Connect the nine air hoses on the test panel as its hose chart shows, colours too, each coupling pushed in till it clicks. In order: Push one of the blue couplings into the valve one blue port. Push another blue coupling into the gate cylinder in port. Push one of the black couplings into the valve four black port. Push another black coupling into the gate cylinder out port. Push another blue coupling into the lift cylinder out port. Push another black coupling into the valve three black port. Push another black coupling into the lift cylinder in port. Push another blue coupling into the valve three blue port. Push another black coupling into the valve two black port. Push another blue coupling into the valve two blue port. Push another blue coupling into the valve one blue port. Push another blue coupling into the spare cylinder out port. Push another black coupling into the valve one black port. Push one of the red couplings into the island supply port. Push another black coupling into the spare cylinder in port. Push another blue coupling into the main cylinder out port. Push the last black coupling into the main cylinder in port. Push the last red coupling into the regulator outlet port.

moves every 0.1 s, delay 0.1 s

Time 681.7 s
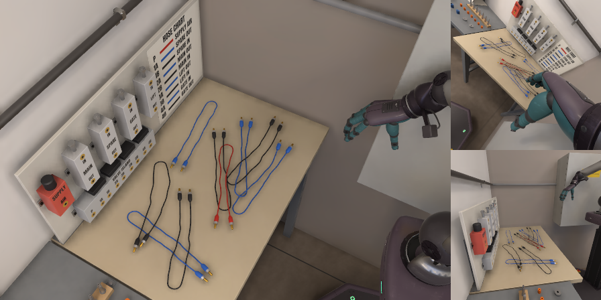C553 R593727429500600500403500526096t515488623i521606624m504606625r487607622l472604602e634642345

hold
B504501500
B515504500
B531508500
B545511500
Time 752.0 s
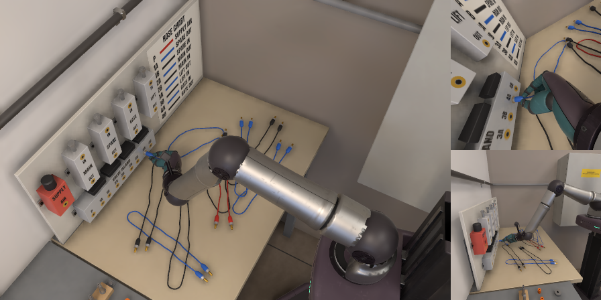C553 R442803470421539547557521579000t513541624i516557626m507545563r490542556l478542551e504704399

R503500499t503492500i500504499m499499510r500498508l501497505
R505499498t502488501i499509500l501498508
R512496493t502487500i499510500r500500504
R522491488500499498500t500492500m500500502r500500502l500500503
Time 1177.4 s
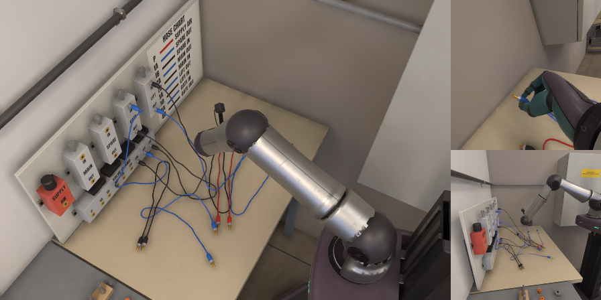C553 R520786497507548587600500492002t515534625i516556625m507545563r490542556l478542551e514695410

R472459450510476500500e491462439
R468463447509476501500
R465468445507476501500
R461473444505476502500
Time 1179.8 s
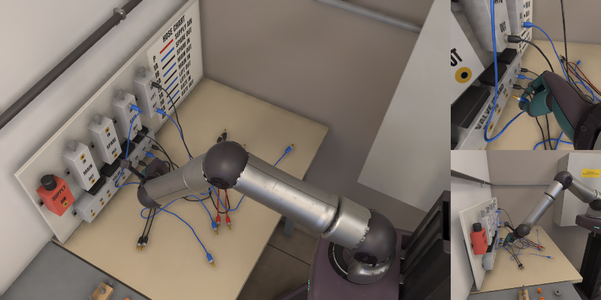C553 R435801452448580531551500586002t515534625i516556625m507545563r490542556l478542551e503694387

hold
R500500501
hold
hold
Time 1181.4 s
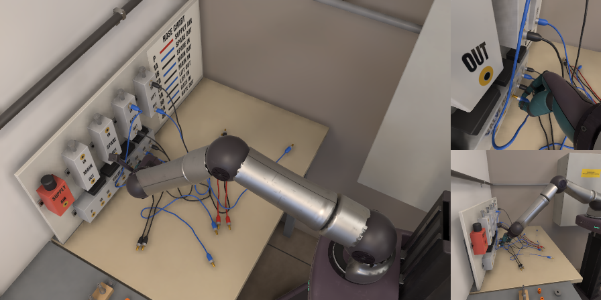C553 R432803455456587524549500587002t515534625i516557626m507545563r490543556l478542551e504699395

hold
R500499500
hold
R499499501
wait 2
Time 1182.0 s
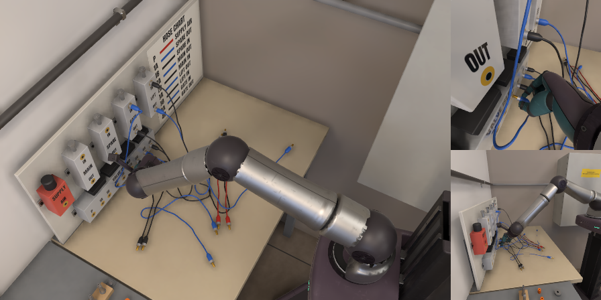C553 R432803455456587524549500587002t515534624i516557626m507545563r490543556l478542551e504699395

hold
R500498500
hold
R500497500501500502500
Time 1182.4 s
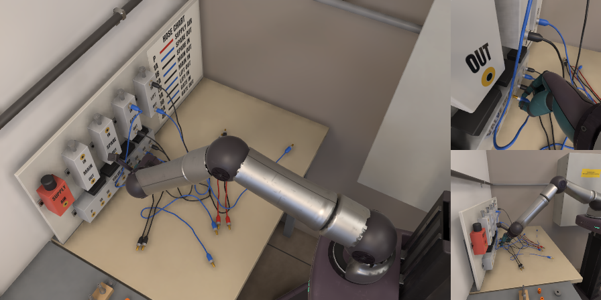C553 R432802455456587524549500587002t515534624i516557626m507545563r490543556l478542551e504699395

R501497500502500504500
R502496500503500506500
R502497499504500507500
hold
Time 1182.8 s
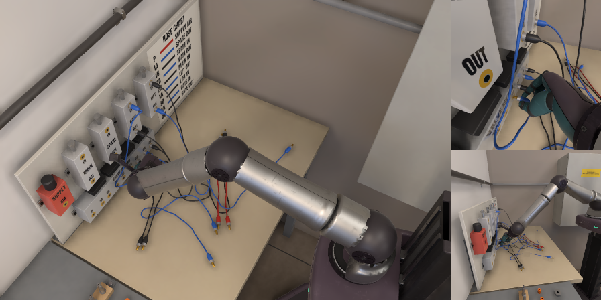C553 R431802455453584526549500587002t515534624i516557626m507545563r490543556l478542551e504699394

hold
R501498500
hold
hold
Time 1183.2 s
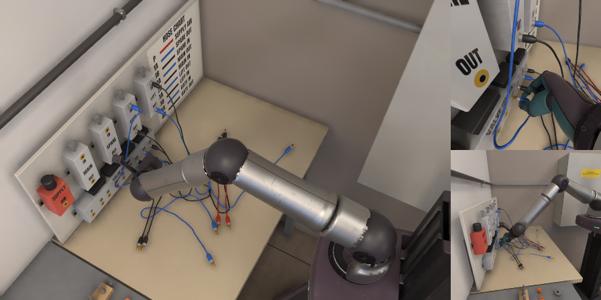C553 R432801455450582528549500587002t515535624i516557626m507545563r490543556l478542551e503698392

R500499500t504518494i504481492
R499499501t504519493i504479491
R499499501500501500500
R498499500
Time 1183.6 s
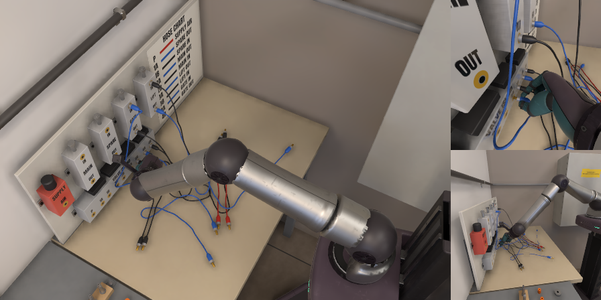C553 R432801455450582528549500587001t515535624i518557626m507545563r490543556l478542551e503698392

R498499500500502501500
hold
R498499500500502501500
R498500500500502500500
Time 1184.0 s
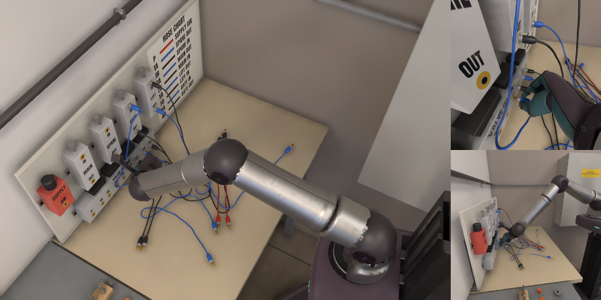C553 R431801455450582529550500586001t514535624i516557626m507545563r490543556l478542551e503698392

R498500500500503500500
R498500501500503500500
R497499501500503500500
R496499501500503500500
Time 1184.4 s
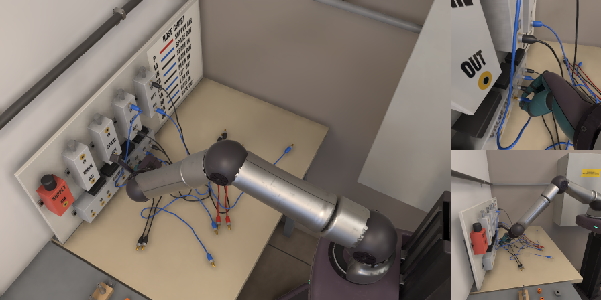C553 R431801455452582530553500585001t514535624i516557626m507545563r490543556l478542551e503700392

hold
R496499501t507519493
hold
R498499501
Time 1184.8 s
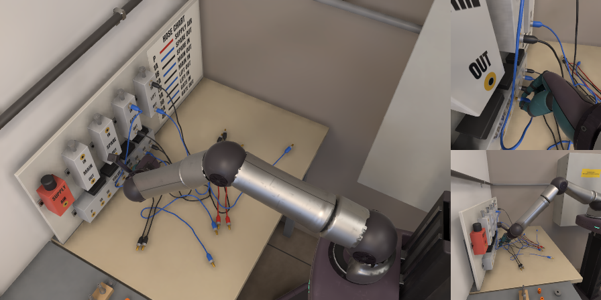C553 R430801456453582531555500584001t514535624i516557626m507545563r490543556l478542551e502701392

R498499501
hold
hold
hold
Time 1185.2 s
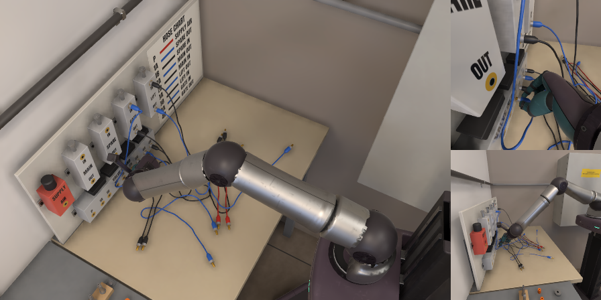C553 R430801456453582531555500583001t514535624i516557626m507545563r490543556l478542551e502701393

hold
hold
hold
Rt506518494i503481492
